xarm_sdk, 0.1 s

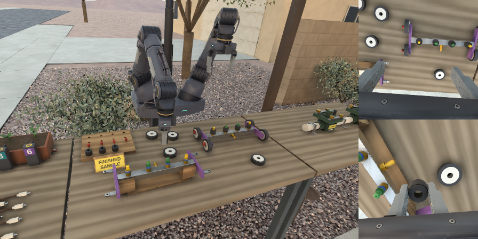R 565 -195 150, -1 -1 -100, -94 34 1, 31. L 430 113 408, 0 0 -100, 0 100 0, 110. Base. Camera 1260 -419 641, -82 34 -47, 35 93 6
right.set_servo_cartesian([564.7, -194.9, 150.3, 179.7, -0.5, -109.7])
right.set_gripper_position(238)
left.set_servo_cartesian([429.8, 113.4, 407.9, -180.0, -0.1, -180.0])
left.set_gripper_position(850)
base.move(0.0, 0.0, 0.0)

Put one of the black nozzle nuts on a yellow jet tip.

right.set_servo_cartesian([602.5, -162.6, 153.4, 179.8, 0.0, -101.9])
right.set_gripper_position(0)
left.set_servo_cartesian([429.9, 113.4, 407.8, -180.0, 0.0, -180.0])
